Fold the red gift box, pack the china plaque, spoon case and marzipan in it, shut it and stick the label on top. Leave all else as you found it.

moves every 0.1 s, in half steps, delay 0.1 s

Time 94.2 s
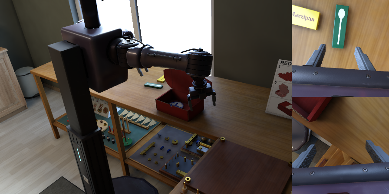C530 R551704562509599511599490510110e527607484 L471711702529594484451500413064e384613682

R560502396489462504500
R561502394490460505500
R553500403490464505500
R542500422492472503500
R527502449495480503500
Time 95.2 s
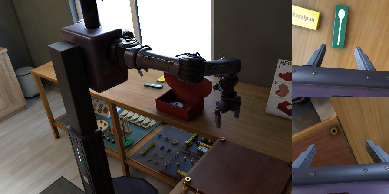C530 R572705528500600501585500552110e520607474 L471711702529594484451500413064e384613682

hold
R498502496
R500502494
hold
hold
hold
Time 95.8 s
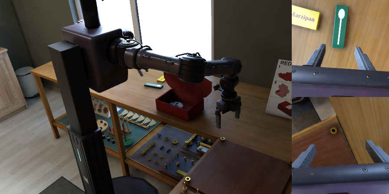C530 R572705528500600500585500552110e521607474 L471711702529594484451500413064e384613682

L512532489499502502500
L530562481499504502500
R497502497 L538572478499506502500
L535566478500506500500
L525556477500504500500
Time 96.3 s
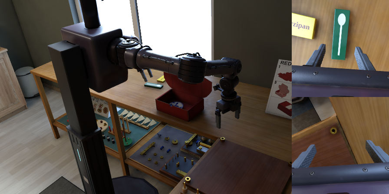C530 R572705528500600500585500552110e521607474 L479723699527595482448499415064e393619681

L514544478500502500500
L507534483
L500528484
L498516487
hold
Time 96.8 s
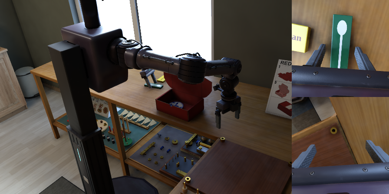C530 R572705528500600501585500552110e520607474 L484733696527595482447499415064e402625679

hold
hold
L493502486497504500500
L495502485497504500470
hold
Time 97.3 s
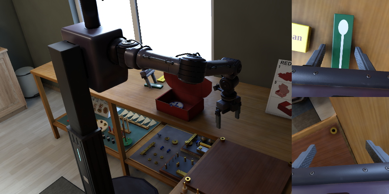C530 R572705528500600501585500552110e521607474 L484733697527595482447499415064e402626679

hold
hold
hold
hold
hold
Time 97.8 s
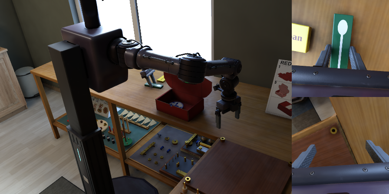C530 R572705528500600501585500552110e521607474 L484733697527595482447499415039e403626679

hold
L493500483
L493490483
L493476486
L495460488500502500500e537486495
L496452489e538482496
L495468490e546494493
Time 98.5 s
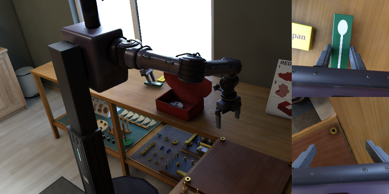C530 R572705528500600500585500552110e520607474 L483729697527595482447499415039e400622680

L495492488497502500500
hold
hold
hold
hold
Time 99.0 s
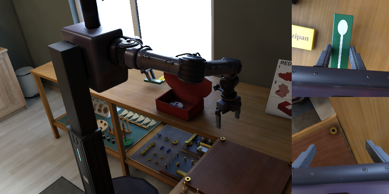C530 R572705528500600500585500552110e521607474 L484724697527595482446499416039e399620681

L491500495
hold
hold
hold
L491480486500492503500
L490456472500482503500
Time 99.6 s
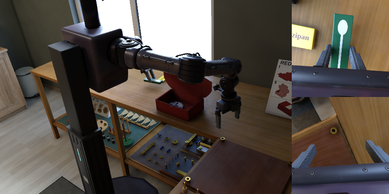C530 R572705528500600500585500552110e520607474 L484724697527595482447499415039e399620681

L485450441500472506500
L480456411500466506500
L481464395500464506500
L483474389500466506500
L490482387500468506500e540512498
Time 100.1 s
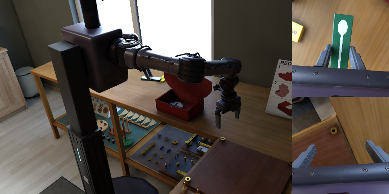C530 R572705528500600501585500552110e520607474 L481711679527596491471499404039e388617682

L497486388500468503500e556510496
L510486389500466503500
L521488391500466503500
L539490396502466501500
L555490402502466501500
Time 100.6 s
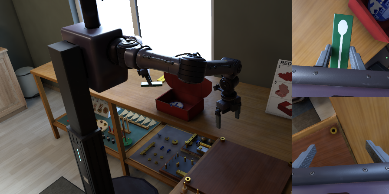C530 R572705528500600500585500552110e521607474 L483706649525597500502499400039e398620681

L565490408500468500500e634514450
L570492412501468498500e632506438
L574492416501466498500e631486427
L577492416501466498500e621488414
L580494418503466497500e606504401
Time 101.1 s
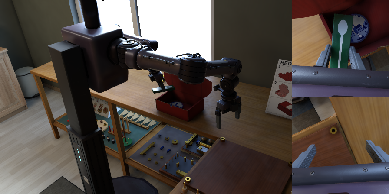C530 R572705528500600500585500552110e521607474 L502704624524597509533501406039e432622667

L580500421501466496500e591508394
L580508427502464494500e581508384
L579516434502462494500e566516377
Re534498543 L564530452502464494500e544526387
L539534473502472494500e526520413
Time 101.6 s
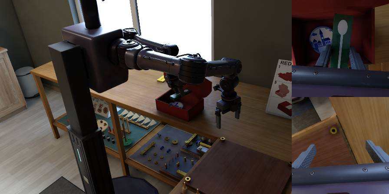C530 R572705528500600500585500552110e520607474 L523705606522596519560502420039e456623638

L514522491501486496500e513508452
L498506499500496497500
L492500501
hold
L493504499498500499500
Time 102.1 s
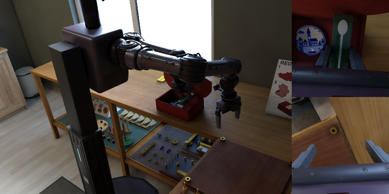C530 R572705528500600500585500552110e521606474 L532710601522595524573500432039e459626629

L495522503494500495500
L496542510491498489500e480542517
L498558511492498491500e475558507
L495568509e479556487
L495566503498500499500e486548474
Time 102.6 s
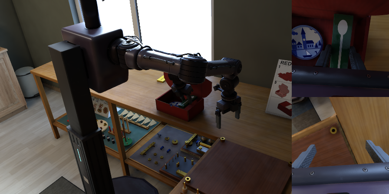C530 R572705528500600501585500552110e521606474 L533718602527594519573492432039e454634633

L494558500e490538469
L493542499e494526471
L492526501e501512474
hold
L493502502
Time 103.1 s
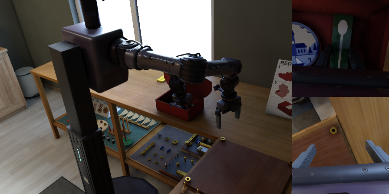C530 R572705528500600501585500552110e521606474 L533732603528594518573492432039e449645630

hold
hold
L492502501500500500517
hold
hold
hold
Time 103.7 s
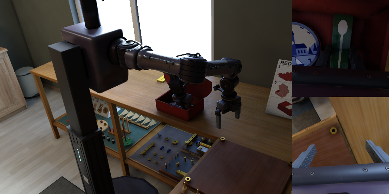C530 R572705528500600501585500552110e521606474 L533732603528594518573491432039e449645630

L493500499
hold
L494486498
L494464498
L493440499e507490495
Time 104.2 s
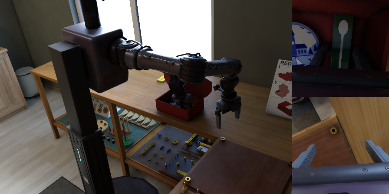C530 R572705528500600501585500552110e521606474 L533731603528594518573491432056e449645631

L493420499
L482414508
L468414528502498501500
L447428552504498501500
L432450574506498500500e481458579
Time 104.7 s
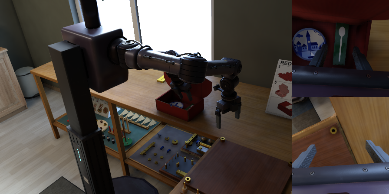C530 R572705528500600501585500552110e521606474 L531711606529594519573491433056e447643636

L422468586506498500500e474432602
L418476596e455438599
L418484593503498500500e442450587
L417490595504498501500e436446579
L420492597506498502500e431450570
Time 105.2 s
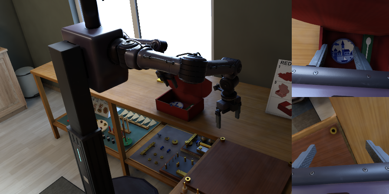C530 R572705528500600501585500552110e521606474 L512701630530593523574492433056e435631662

L424492598504496501500e423464557
L430496601
L437498605504498501500
L450502608
L467508613504500501500
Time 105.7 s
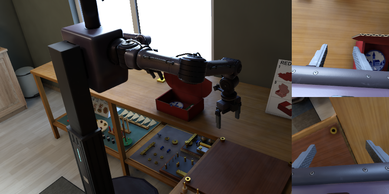C530 R572705528500600501585500552110e521606474 L493699658529592527575496434056e409622678

L482514617506500500500
L493518619506498500500
L502526616504498498500
L510534613504498498500
L509544599506498500500
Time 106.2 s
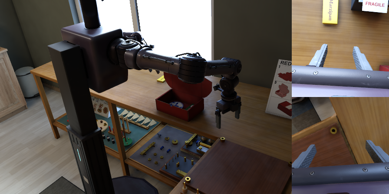C530 R572705528500600501585500552110e521606474 L490703690529590531576498435056e394621681

L509548569504500498500
L505538537504500498500
L501518511
hold
hold
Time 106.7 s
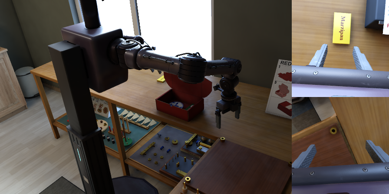C530 R572705528500600500585500552110e521606474 L492713707529589535576500435056e396624680

hold
hold
hold
L497502497
hold
L495502496
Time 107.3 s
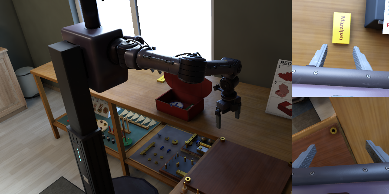C530 R572705528500600501585500552110e521606474 L493713707529589535576500435056e396624680

hold
hold
L507520514500500500524
L519540527500498500500
L522548530e586526475
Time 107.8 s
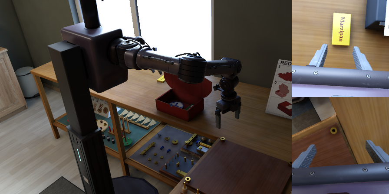C530 R572705528500600501585500552110e521606474 L494716709529589535576500436056e398625680

L522546527500498500500
L524542521498500499500
L526542510
L519532503498502499500
L513522488
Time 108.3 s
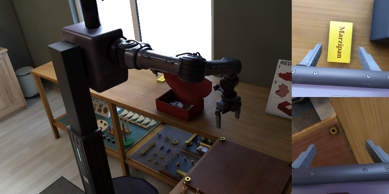C530 R572705528500600501585500552110e521606474 L501727716529589535578500437080e410630675

L513518477498506499500
L515516468497508497500
L515508465
L513502464
hold
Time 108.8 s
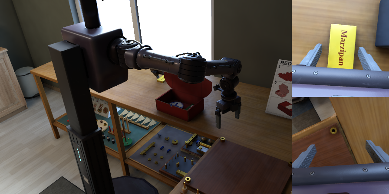C530 R572705528500600501585500552110e521606474 L503733720528589535578500438080e414633673

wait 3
L516496455
hold
L516496455
hold
hold
